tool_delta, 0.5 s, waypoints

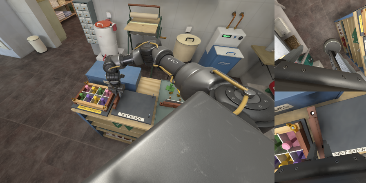R -144 650 460, 1 100 0, 97 -1 -25, 20. L -603 247 -64, 0 100 0, 81 0 59, 110. Base. Head -36 53. Camera 1606, 0 80 60, 100 0 0

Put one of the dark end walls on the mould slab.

R504499500500500499480 L500499500 B500500500
